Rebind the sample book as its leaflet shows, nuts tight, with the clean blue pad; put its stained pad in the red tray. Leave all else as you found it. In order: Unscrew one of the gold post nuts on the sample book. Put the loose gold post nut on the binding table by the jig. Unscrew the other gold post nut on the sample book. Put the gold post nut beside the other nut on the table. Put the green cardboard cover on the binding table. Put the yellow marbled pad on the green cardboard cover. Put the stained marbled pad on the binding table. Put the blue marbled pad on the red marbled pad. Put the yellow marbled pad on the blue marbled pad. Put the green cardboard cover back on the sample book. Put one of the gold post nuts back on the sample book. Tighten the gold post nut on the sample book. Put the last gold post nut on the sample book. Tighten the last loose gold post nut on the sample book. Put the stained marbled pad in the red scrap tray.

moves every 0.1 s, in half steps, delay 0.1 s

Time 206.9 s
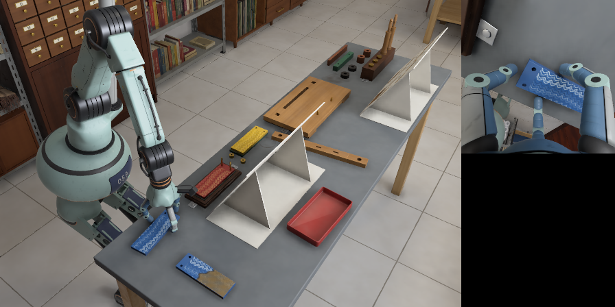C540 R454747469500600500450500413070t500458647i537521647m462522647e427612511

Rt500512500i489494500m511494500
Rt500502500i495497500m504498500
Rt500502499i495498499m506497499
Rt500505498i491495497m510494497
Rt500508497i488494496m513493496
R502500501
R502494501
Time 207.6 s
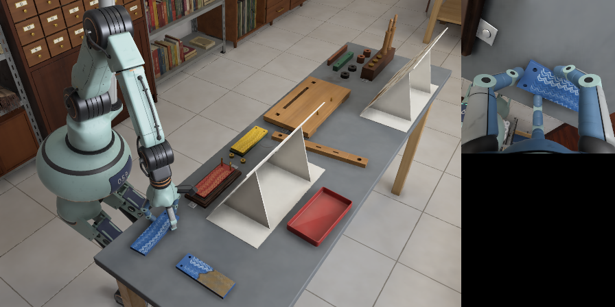C540 R455747469500600500450500413057t500465646i532518647m466519647e427612511

R500486500m512495497
R500470500
R500454500i488496497
R499432502
R504418509
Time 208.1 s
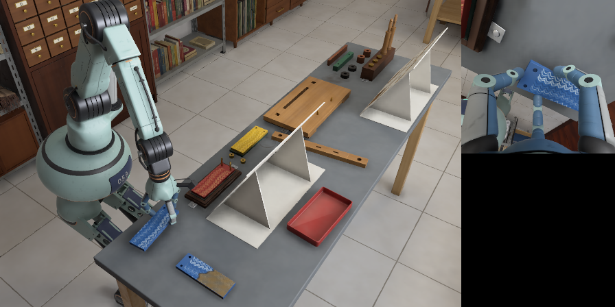C540 R455737469500600500450500413057t500466646i532518647m466519647e422608517

R527426539500502500500
R551444570500506500500
R565472590502506501500
R570492597502506501500m513496497
R573500601502506501500
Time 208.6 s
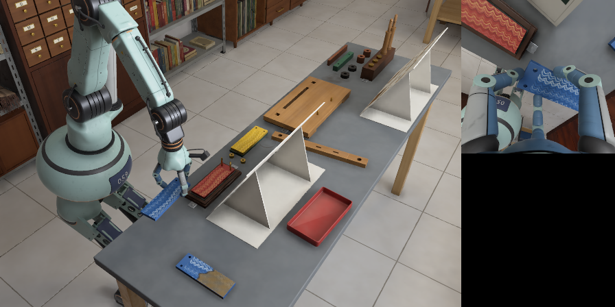C540 R468724488500600499446499416057t500466646i532518647m466519647e418603529

R573502601
R573502601501506498500t500506499i487496496
R569504596
R559510584503504499500
R545516565503504499500
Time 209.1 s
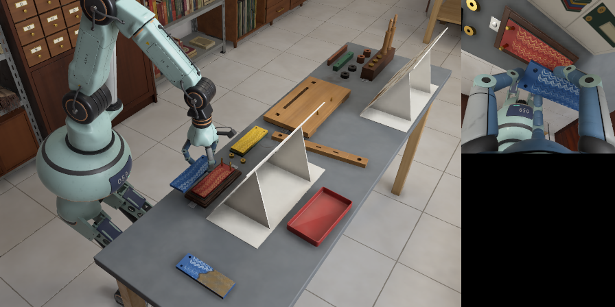C540 R486725513499600499443499418057t500466646i532518646m466519647e424604534

R525518534
R508514511
hold
R500502500
hold
